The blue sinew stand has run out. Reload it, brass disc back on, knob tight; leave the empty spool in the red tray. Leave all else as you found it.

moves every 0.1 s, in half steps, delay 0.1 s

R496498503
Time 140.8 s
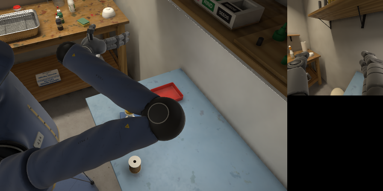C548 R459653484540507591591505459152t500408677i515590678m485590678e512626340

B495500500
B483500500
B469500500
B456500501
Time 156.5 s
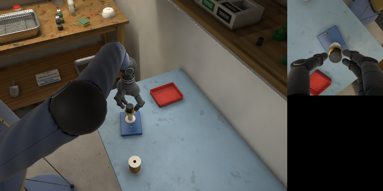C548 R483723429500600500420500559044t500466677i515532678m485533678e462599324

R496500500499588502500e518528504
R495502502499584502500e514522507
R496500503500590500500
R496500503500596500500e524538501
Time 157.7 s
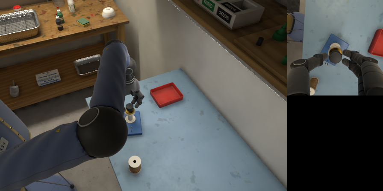C548 R482723429500600500585500553044t500466677i515532678m485533678e471614321

hold
Rt500503500i500496500m500496500
Rt500505500i500495500m500494500
Rt500505500i500495500
Rt500505500i500495500m500494500
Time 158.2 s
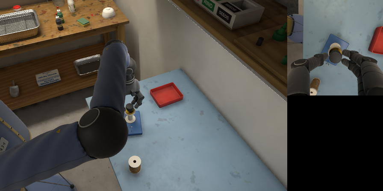C548 R482723429500600500585500553037t500469677i515529678m485529678e472614321

Rt500505500i500495500m500494500
Rt500499500i500495500m500494500
Rt500504499i500497499m500497499
Rt500515495i500490496m500490496
Rt500525491i500483494m500483494
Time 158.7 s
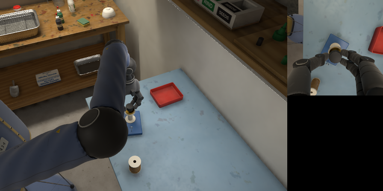C548 R482723429500600500585500553030t500472677i515525678m485524678e471614321

Rt500527489i500481493m500481493
R496500503498496499500i500480493m500480493
R496498503498464499500
R497498501500426500500e493488510
R497498501500406500500
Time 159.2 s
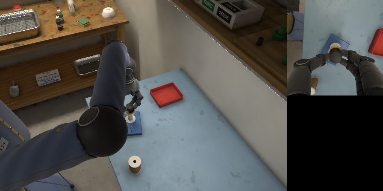C548 R482723429500600500574500567028t500473676i515524678m485524678e470612322

R499498502500400500500e487480512
R499498502500400500500
R498498504501402498500e486478515
R498498504501402498500
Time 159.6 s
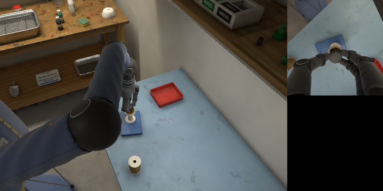C548 R482723429499600500510500600028t500473676i515524678m485524678e466605323

R498498504499400497500
R498498504498400499500e481478520
R498498504500398500500
R498498504500398500500e481476520
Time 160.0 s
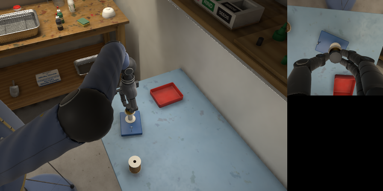C548 R483723429500600500440500580028t500473676i515524678m485524678e461599325

R497498505501398498500
R497498505501398498500e478476522
R497498505501398498500
R497498505501398498500
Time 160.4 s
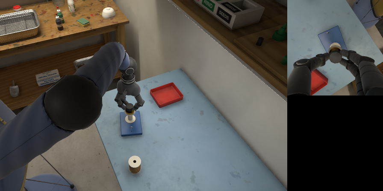C548 R483723429500600500401500516028t500473676i515524678m485524678e455591328

R497498505501396498500e475478528
R496496504501398498500
R495498506501398498500
R495498506501398498500e475480532
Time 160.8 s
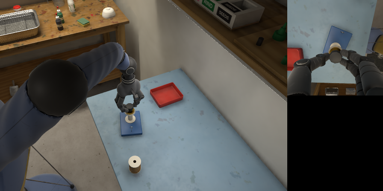C548 R483723429500600500418500443028t500473676i515524678m485524678e448584332

R495496506501396498500e471476535
R495496506501394498500e471480535
R495498506501394498500e472484533
R494498504501392498500e472484533
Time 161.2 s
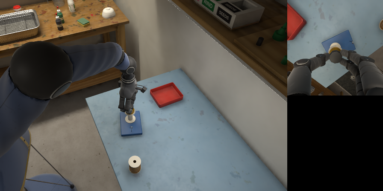C548 R483723429500600499481499402028t500474676i515524678m485524678e439577339

R494496504501392498500
R494498504503392499500e471488535
R494498504502392501500
R494496504500392500500
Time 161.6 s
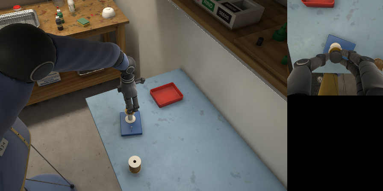C548 R482723429500600500557500418028t500474676i515525678m485524678e430571345

R496498504500392500500
R496498504502394501500
R496498504502406501500e479500537
R496498504502446501500
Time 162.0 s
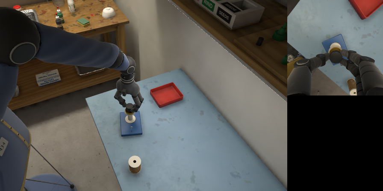C548 R482723429500600500598500483028t500474676i515524678m485524678e421568353

hold
hold
Rt500523491i500481494m500481493
R496498504500500500500t500511497i500491498m500491498
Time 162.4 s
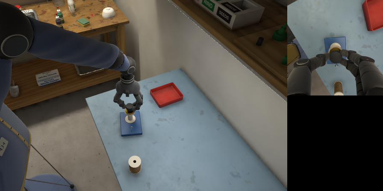C548 R482723429500600500600500498028t500474676i515524678m485524678e420568353

Rt500499500i500501500m500501500e529518496
Rt500498500i500502500m500502500
Rt500497500i500502500m500502500
Rt500497500i500503500m500503500
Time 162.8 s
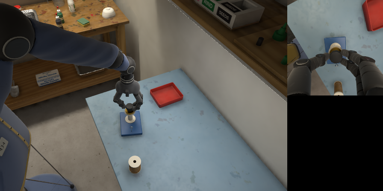C548 R482722429500600500600500499033t500471677i515527678m485527679e421568352

Rt500495500i500506500m500506500
Ri500505500m500506499
hold
Rm500501500
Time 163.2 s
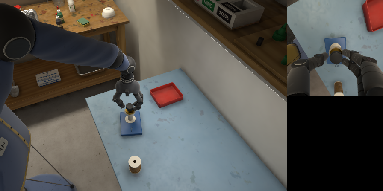C548 R482722429500600500600500498043t500467677i515532679m485533678e421568352

hold
Rm500499500e524516501
R497502501500502500500
R499502502500532500500e542524488
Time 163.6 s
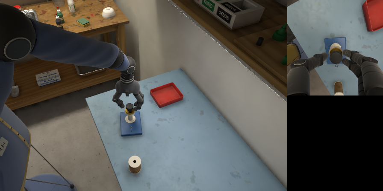C548 R482722429500600500600500498044t500466677i515533679m485533678e423569351

R498500504500574500500
R499498502500600500500
R497500501500606500500
R497500501500608500500e554536478
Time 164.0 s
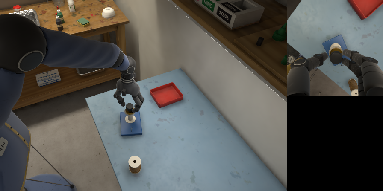C548 R482722429500600500584500446044t500466677i515533679m485533678e432573343

R499500502500608500500
R498500504500606500500
R499500502500606500500e551540483
R499502502500606500500
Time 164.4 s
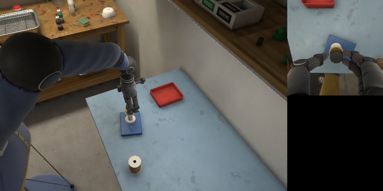C548 R482723430500600500520500402044t500466677i515533679m485533678e441578337

R499500502500608500500
R497500501499608502500e548546488
R497500501499604502500
R497500501500602500500
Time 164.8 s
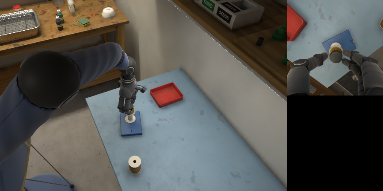C548 R483722429500600500443500418044t500466677i515533679m485533678e450585331

R497502501500602500500e539544493
R498500499499602502500
R497500501499602502500
R497500501499600502500e537544498
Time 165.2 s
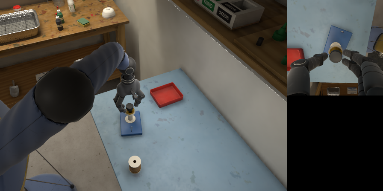C548 R483722429500600500402500480044t500466677i515533679m485533678e457593327

R497502501500602500500
R496500500498602499500e532542498
R496500500499602502500
R497500501499598502500e529540501
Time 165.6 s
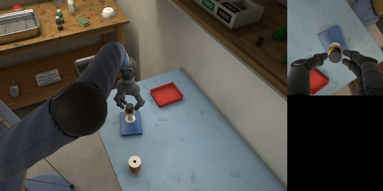C548 R483722429500600500415500553044t500466677i515533679m485533678e463600324

R497502501499592502500e515524505
R495500502500586500500
R495500502500586500500e521532504
R497500501500592500500
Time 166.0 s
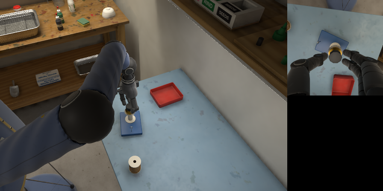C548 R482723429500600500468500595044t500466677i515533679m485533678e465604323

R497500501500598500500e525540504
R496502500499598502500
R495500502499596502500e523540503
R496500503500598500500
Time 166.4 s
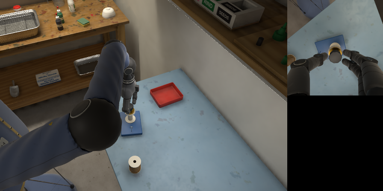C548 R482723429500600500538500593044t500466677i515533679m485533678e470610322

R496500503500598500500e521538504
R495502502500576500500
R496500503500538500500
R496500503
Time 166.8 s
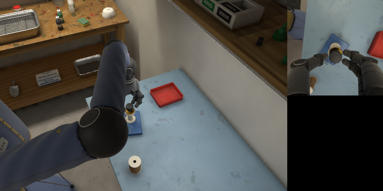C548 R482723429500600500584500554044t500466677i515533679m485533678e472615321

hold
hold
Rt500505500i500494500m500495500
hold
Rt500505500i500494500m500495500
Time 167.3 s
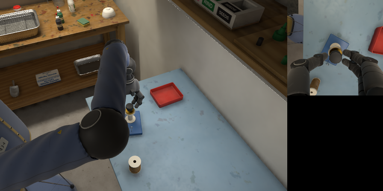C548 R482723429500600500585500553039t500468677i515530679m485531678e472615321

Rt500505500i500494499m500495500
Rt500501500i500494500m500495500
Ri500499500m500495500
Rt500506498i500496499m500497499
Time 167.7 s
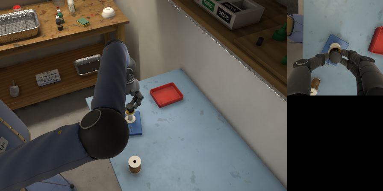C548 R482723429500600500585500553031t500472677i515525679m485526678e472615321

Rt500517495i500489496m500490497
Rt500526490i500481493m500483494
Rt500527489i500480492m500481493
R497500501500478500500i500479492m500480493
R499498502498440499500e493490510
R499498502498412499500
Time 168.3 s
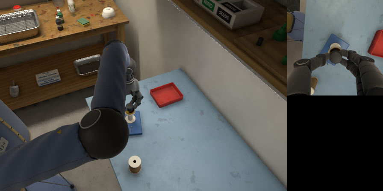C548 R482723429500600500573500569028t500474676i515524678m485525678e471613321

R499498502500402500500e487478512
R499498502500400500500
R499498502501402498500
R499498502501400498500e485480513
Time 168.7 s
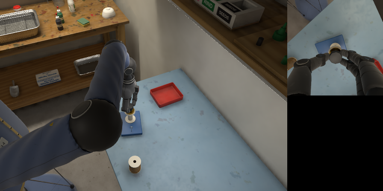C548 R482723429500600500509500600028t500473676i515524678m485525678e468607322

R499498502500400500500
R498496504498400499500
R498496504501398498500e481476520
R498498504501396498500
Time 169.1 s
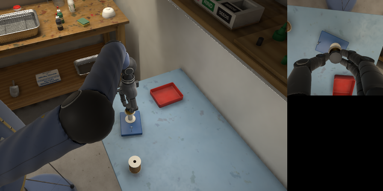C548 R483723428500600500438500579028t500474676i515524678m485525678e463600324

R497498505501398498500e480476521
R497496505500398500500
R497496505500398500500
R497498505501398498500e477476524
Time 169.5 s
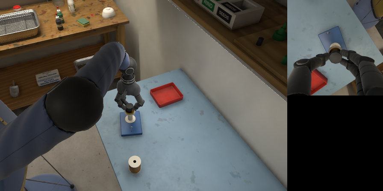C548 R483723429499600500401499514028t500474676i515524678m485525678e457593327

R496496504501398498500
R495496506501398498500
R495496506501398498500e475478528
R496496504501398498500e473476531
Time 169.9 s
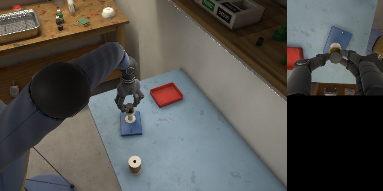C548 R483723429500600500418500442028t500474676i515524678m485525678e450586331

R495496506501396498500
R493496505501394498500
R494496504501392498500e470482534
R494496504500392500500
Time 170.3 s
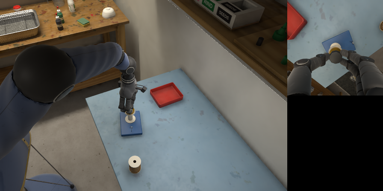C548 R483723429500600500483500401028t500474676i515524678m485525678e442579337

R494496504500392500500
R494496504501394498500e471484535
R494498504503392499500
R495496502500392500500e470488538
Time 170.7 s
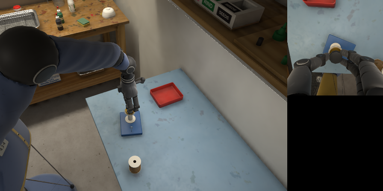C548 R482723429500600500559500420028t500474676i515524678m485525678e433573343

R495496502500394500500
R495498502500394500500e470492543
R495496502502396501500
R496498503502428501500
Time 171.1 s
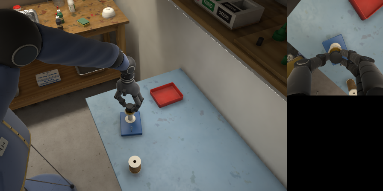C548 R482722429500600500599500485028t500474676i515524678m485525678e423568351

hold
R496498503500494500500
hold
hold
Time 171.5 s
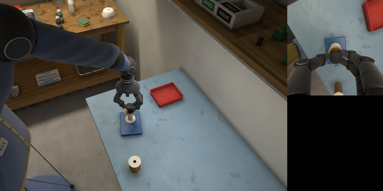C548 R482722429500600500600500499028t500474676i515524678m485525678e421568352

Rt500522492i500483495m500482494
Rt500509497i500493498m500492498
Rt500499500i500501500m500501500e529518496
Rt500498500i500502500m500502500
Rt500497500i500503500m500503500
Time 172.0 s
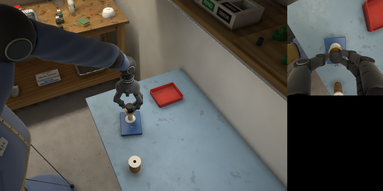C548 R482722429500600500600500499032t500472677i515526678m485527678e423568351

R496498503500502500500t500497500i500503500m500503500
Rt500495500i500506500m500505500
Rm500505500
Rm500503500
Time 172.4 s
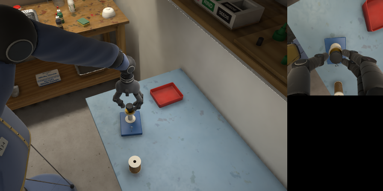C548 R482722429500600500600500498042t500467677i515531678m485532678e423568351

Rm500501500
hold
Rm500499500e524518501
R497502501500504500500
R499502502500536500500e543526486
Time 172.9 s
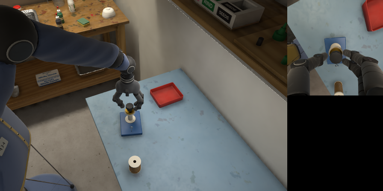C548 R482722429500600500600500498044t500466677i515533678m485533678e424569349

R499500502500578500500
R497500501500600500500
R497500501500606500500
R496502503500608500500e555538480
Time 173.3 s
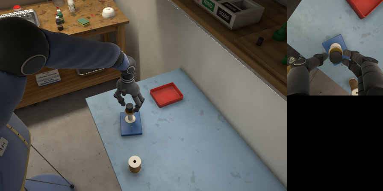C548 R482722429500600500583500444044t500466677i515533678m485532678e434573341

R498500504500606500500
R498500504500606500500
R499500502499608502500e550542485
R500500500499606502500
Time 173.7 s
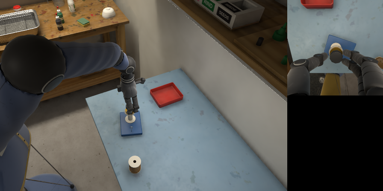C548 R482722429500600500517500401044t500466677i515533678m485532678e443579335

R497500501500604500500
R497500501500602500500e546544489
R497502501500602500500
R499500502499602502500
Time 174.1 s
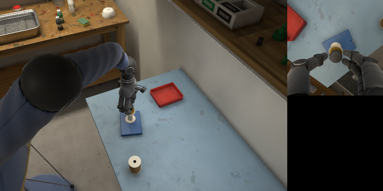C548 R483722429500600501443501418044t500466677i515533678m485532678e451586330

R498500499499602502500e538544495
R497502501497602501500
R497500501498600499500
R497500501500600500500e536544496
